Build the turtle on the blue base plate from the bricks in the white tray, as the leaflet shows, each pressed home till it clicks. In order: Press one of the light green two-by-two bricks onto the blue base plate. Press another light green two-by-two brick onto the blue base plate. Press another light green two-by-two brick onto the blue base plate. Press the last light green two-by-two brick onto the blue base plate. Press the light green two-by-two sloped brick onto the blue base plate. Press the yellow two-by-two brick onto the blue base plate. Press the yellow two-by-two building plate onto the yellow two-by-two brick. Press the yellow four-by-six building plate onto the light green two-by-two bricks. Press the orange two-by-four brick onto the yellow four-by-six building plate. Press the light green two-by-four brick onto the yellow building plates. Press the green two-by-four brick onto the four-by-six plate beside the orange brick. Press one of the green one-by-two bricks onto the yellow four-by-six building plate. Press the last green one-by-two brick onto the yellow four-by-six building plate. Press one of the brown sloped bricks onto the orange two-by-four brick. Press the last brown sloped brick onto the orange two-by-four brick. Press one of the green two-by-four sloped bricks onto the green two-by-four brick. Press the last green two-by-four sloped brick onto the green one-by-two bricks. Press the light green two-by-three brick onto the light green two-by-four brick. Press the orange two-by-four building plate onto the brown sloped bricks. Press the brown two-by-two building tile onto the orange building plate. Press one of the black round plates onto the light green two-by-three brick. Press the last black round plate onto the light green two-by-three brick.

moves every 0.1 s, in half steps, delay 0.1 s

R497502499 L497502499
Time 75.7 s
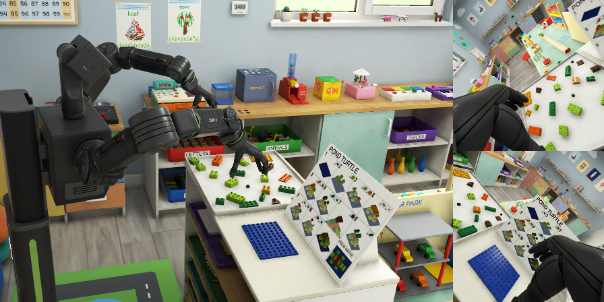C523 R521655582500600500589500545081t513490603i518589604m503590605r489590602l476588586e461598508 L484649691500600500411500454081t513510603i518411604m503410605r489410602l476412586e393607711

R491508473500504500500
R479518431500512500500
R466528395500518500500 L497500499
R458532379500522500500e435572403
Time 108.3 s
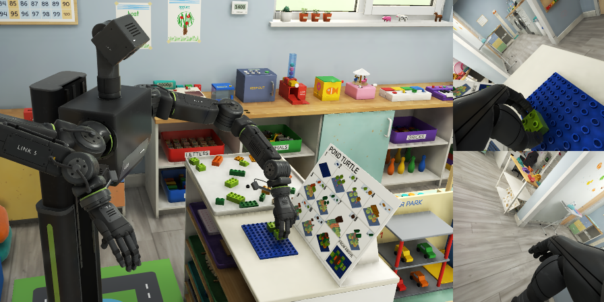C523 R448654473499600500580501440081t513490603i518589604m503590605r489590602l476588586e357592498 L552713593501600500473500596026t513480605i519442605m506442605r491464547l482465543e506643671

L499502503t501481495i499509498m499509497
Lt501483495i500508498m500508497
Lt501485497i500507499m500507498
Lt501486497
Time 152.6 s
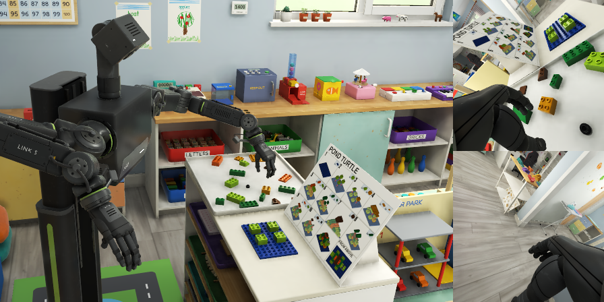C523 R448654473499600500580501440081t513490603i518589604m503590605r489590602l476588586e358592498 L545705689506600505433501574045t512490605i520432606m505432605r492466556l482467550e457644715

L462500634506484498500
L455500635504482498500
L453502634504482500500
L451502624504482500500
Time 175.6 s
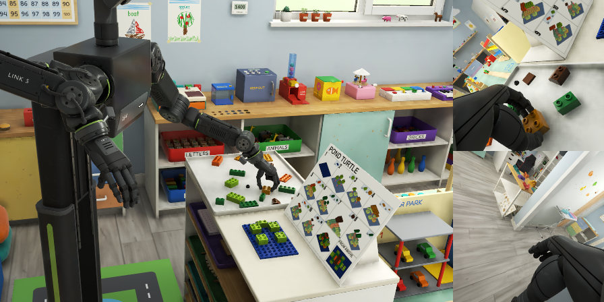C523 R448617473499600500580501440081t513490603i518589604m503590605r489590602l476588586e357555498 L548716674500600500402500520031t513482604i520438605m505438605r491466555l482467550e457645691

L498502501t501482495i499508498m500507497r500500498l500500499
Lt503467487i498515495m499514494l500500498
Lt505461481i498520493m499518492l501500498
L500500500r500500498l501500498
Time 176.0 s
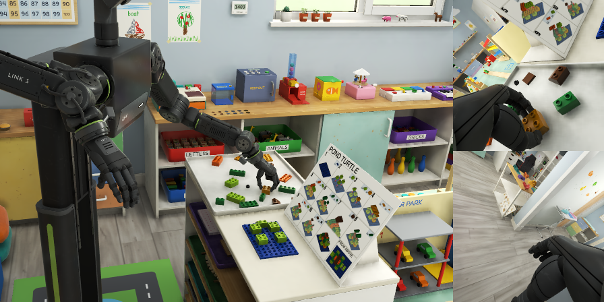C523 R448617473499600500580501440081t513490603i518589604m503590605r489590602l476588586e357555498 L548716674500600500402500520026t513479603i519440605m505440604r491466554l482467549e457645691

L500490500t505462481i498522493m500520492r500500498l501500498
L500476500r500500498
L498460501t504465483i498520494m499519493r500500498l500500498
L498450501t503468486i499517495m498516494r500500498
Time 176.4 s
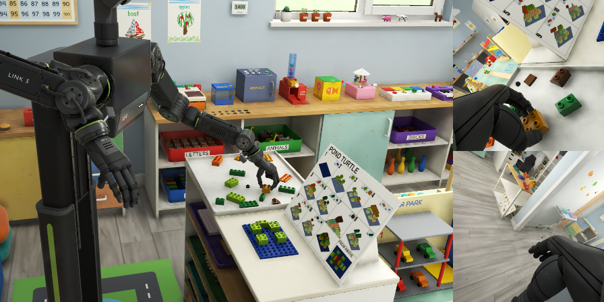C523 R448617473499600500580501440081t513490603i518589604m503590605r489590602l476588586e357555498 L548713674500600500402500520025t513479604i519441605m506441604r492467552l483467547e457645692

L498460501t503472489i499514496m499513495r500500498l500500498
Lt502476492i499513497m500511497r500500498
Lt502478493i499512497m500510497r500499498l500499498
Lt502480494i499511497
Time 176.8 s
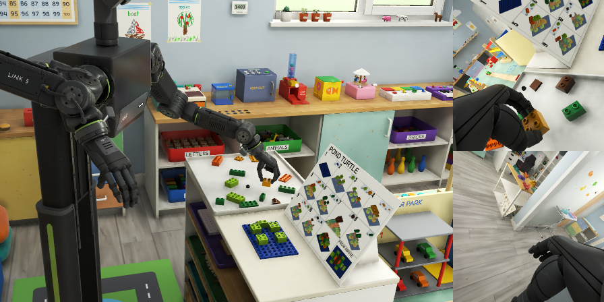C523 R448617473499600500580500440081t513490603i518589604m503590605r489590602l476588586e357555498 L548707674500600500402500520026t513479604i520441605m505440605r492467549l482467545e455643695

Lt501482495i499510498m500509497r500499499
Lt501483495i499509498m500508497r500499499l500499499
L499500492500504500500t502481495
L500496472500510500500t502478493i499511497m500510497r500499499
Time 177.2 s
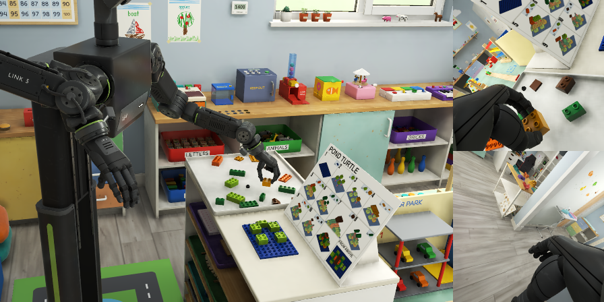C523 R448617473499600500580501440081t513490603i518589604m503590605r489590602l476588586e357555498 L548707674500600500402500520026t513480604i520441605m505440605r492465548l482466543e455643695

L499492449500518500500t503471489i498514496m499513495
L500492425500526500500t503470488i498515495m499514495r499499499
L499494401500532500500t503469487i498517495m499516494
L499496386498538501500t503469488
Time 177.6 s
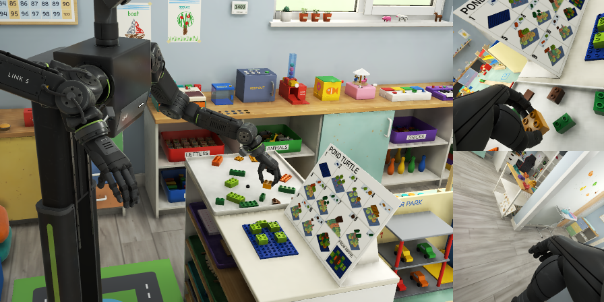C523 R448617473499600500580500440081t513490603i518589604m503590605r489590602l476588586e357555498 L548706665500600500405500531026t513479604i519441605m505441605r491464547l482465543e457643694

L499496375497542499500
L498496372497544499500t503472490i499515496m500513496
L499496369497544499500t502476492i499512497m500511497
L499496369498544501500t502479493i499511497m500509497
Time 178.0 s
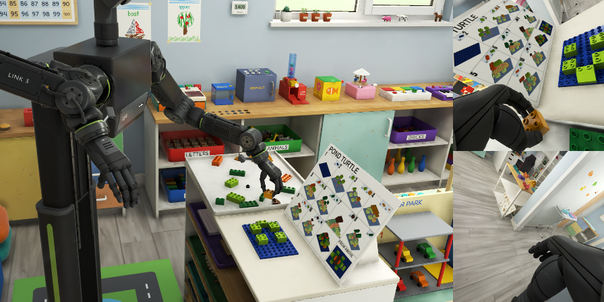C523 R448617473499600500580501440081t513490603i518589604m503590605r489590602l476588586e357555498 L548705647500600500413500550026t513479604i519441605m505441605r491464547l482465543e462645689

L499496369498544501500t501483495i499509498m500508497
L499498371498544501500t501485496i499508498m500507498
L498496372497544499500
L498496372499544498500t502483496i499509498m499508498
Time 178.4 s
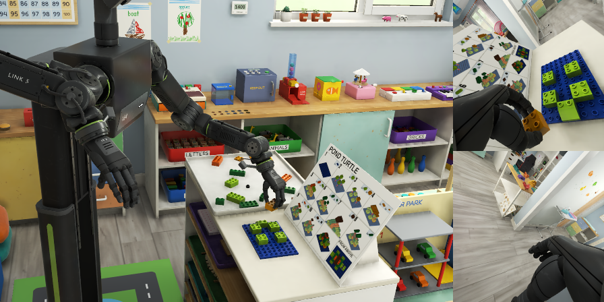C523 R448617473499600500580501440081t513490603i518589604m503590605r489590602l476588586e357555498 L548704622500600499431500573027t513480604i520441605m506440605r491464547l482465543e470648679

L497496370499544498500t502478494i499511498m499510497
L499496369498544501500t503472490i499514496m499513495
L499500375498542501500
L499504386498540501500t503475491
